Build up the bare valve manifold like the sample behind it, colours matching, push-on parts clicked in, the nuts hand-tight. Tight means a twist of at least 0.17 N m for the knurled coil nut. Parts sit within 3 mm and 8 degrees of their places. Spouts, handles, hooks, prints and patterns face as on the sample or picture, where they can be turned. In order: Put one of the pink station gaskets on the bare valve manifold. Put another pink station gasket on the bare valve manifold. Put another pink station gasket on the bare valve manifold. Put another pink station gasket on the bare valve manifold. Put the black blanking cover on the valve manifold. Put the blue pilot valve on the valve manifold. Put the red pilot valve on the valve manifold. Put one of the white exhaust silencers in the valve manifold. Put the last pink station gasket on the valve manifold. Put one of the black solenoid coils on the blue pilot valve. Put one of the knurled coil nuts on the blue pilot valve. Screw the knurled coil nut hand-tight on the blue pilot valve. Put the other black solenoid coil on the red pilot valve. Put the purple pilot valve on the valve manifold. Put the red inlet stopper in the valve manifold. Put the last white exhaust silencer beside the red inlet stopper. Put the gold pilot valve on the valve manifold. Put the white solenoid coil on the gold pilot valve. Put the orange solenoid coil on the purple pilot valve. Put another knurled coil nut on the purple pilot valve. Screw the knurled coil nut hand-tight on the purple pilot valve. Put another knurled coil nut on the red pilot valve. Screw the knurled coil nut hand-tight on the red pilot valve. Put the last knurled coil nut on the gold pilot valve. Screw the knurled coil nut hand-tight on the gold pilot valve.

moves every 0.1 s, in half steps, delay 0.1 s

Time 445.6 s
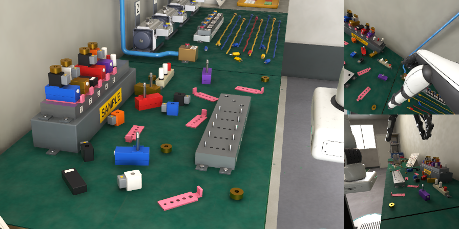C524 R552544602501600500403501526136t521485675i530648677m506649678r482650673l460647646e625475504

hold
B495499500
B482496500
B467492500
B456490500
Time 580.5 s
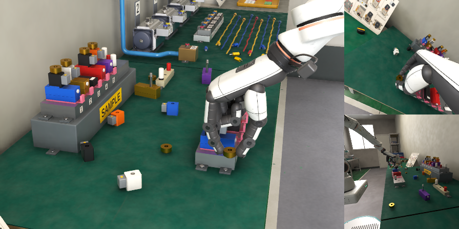C524 R530602448499600500403499524009t522546676i522589678m509564589r485561580l469559572e638494501

R481444580
R481454575
R485468566
R490490544
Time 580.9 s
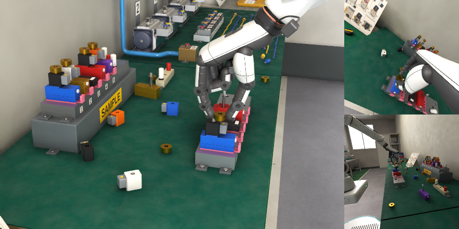C524 R525591465500600500403500524009t522546676i522589678m509564588r485561579l469559572e646493507

R494506525
R499510510
hold
hold
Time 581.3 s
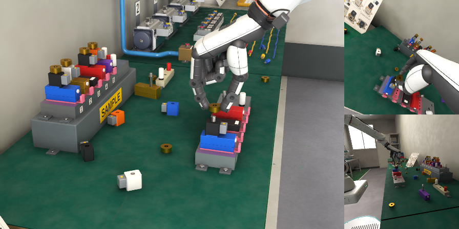C524 R524591472500600500403500524009t522546676i522589678m509564588r485561579l469559572e647493508

hold
R501506502500500504500
R502514503499500506500
R504516502
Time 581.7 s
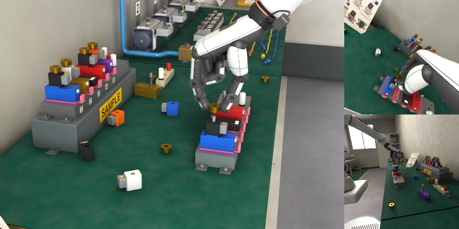C524 R524592472499600501403498525009t522546676i522589678m509564588r485561579l469559572e647493508

R503514501
R501512502
R501512502
hold
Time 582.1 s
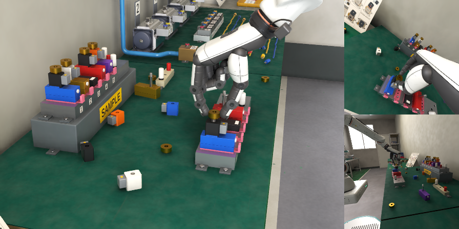C524 R524595472497600500403497525009t522546676i522589678m509564588r485561579l469559572e646493508

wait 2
Rt501512497m500500501r500500501l500500501
Rt500500499i500500499m500500502r500499502l500499502
Rt500495500i500505500m500499504r500499503l501499503
Rt495496500i504504500m500499504r500499503l501499503
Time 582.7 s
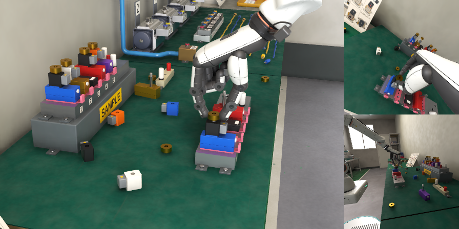C524 R524596472497600500403497525009t522546676i522589678m509564589r485560581l468559573e646493508

Rt488499500i511500500m500500504r500500503
Rt483505500i516495500m500500503l501500502
Rt485508500i515492500r500500502
Rt493509500i507491500m500500502l501500502
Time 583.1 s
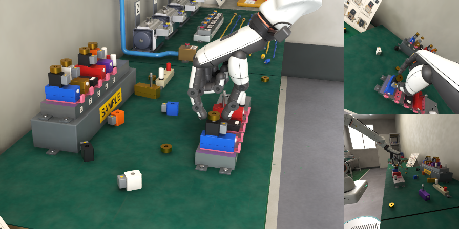C524 R524596472497600500403497525013t514543676i529592678m509563594r486560584l469558576e646493508

Rt503511499i499489498r500499502
Rt509513499i494487497m500500502
Rt512509499i494490497l500500501
Rr500500501
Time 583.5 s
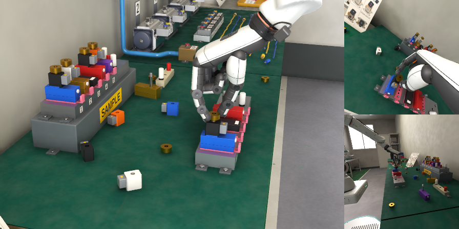C524 R524596472497600500403497525000t506554676i538581678m509563596r486559586l469558578e646493508

Rt511507499i495492497
Rt511508498i494492496
Rt512508497i493491496m500500501
Rt512509496i493491496
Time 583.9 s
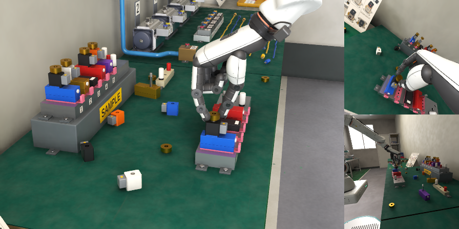C524 R524596472497600500403497525001t510552677i535584678m509563597r486559587l469558579e646493508

Rt512510496i493489496l501500501
Rt511512496i494488496r500500501
Rt510513496i495488496
Rt504499500i496501500
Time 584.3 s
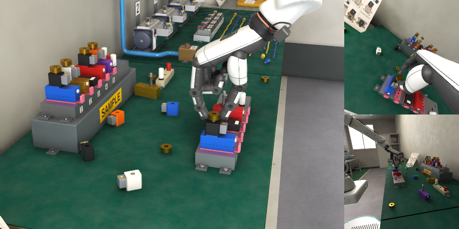C524 R524596472497600500403497525007t518547677i525588678m509563598r486559588l469558580e646493508

Rt502497500i498503500
Rt501495500i500505500
Rt498497499i502504499
Rt491499499i508501499
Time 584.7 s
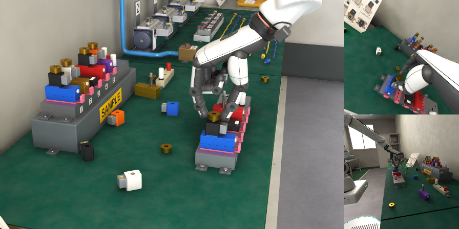C524 R524596472497600500403497525012t522544677i522591678m509563598r486559588l469558580e646493508

Rt485504500i514496500
Rt483508500i516492500
Rt489509500i510492500
Rt499511499i502491499
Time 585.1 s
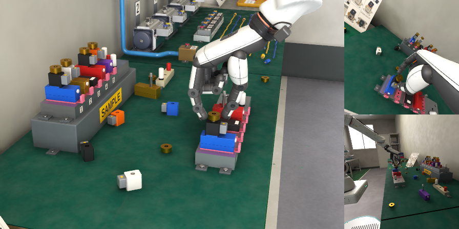C524 R524596472497600500403497525009t507546677i536589678m509563598r486559588l469558580e646493508

Rt507513499i495488498
Rt511513498i494487496
Rt511507499i495491497
Rt512507499i495492497
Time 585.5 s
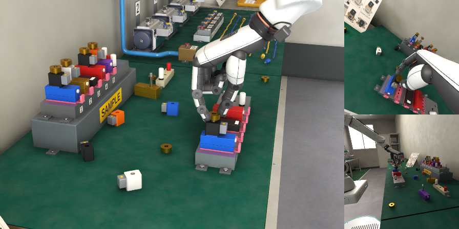C524 R524596472497600500403497525000t505555676i538582678m509563598r486559588l469558580e646493508

Rt512506499i494492497
Rt513507498i494491497
Rt514508497i493491496
Rt514510496i493490495
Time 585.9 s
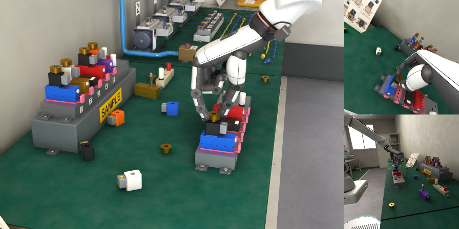C524 R524596472497600500403497525002t509551677i534585679m509563598r486559588l469558580e646493508

Rt514511496i493489495
Rt512513496i495487496
Ri497486496
Rt501498500i497501500
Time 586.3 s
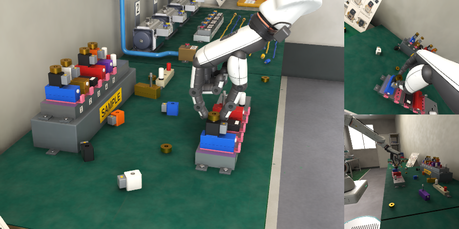C524 R524596472497600500403497525007t521547677i524589678m509563598r486559588l469558580e646493508

Rt500495500i499504500
Rt499495500i501505500
Rt494497500i506503500
R501500502t487502500i512499500
